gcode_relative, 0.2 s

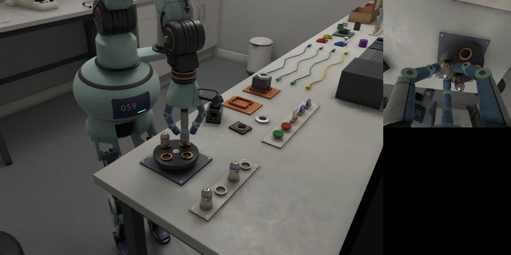R 459 2 76, 0 0 -100, 1 -100 0, 31, tips 0 -24 146, 20 12 146, -21 12 146. Base. Camera 1077 -341 529, -73 43 -53, 50 86 0

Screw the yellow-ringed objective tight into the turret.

G91 G1 X0.0 Y0.0 Z0.0 A0.0 B0.0 C22.9 S33.5
